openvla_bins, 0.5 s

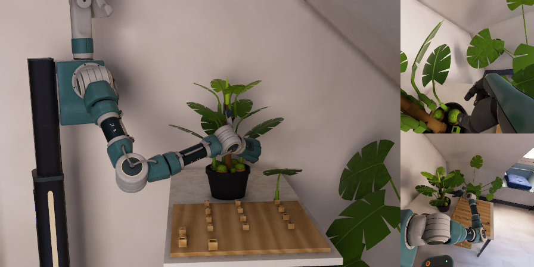R 157 66 1793, -15 32 93, 99 -2 17, 16, tips 15 25 124, 15 68 125, 6 44 73, -10 40 65, -22 40 58. Base. Camera 594, -2 -98 -19

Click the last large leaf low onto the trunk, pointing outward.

126 180 116 139 199 143 42 128 128 128 128 128 128 128 128 129 128 128 128 128 127 129 128 128 128
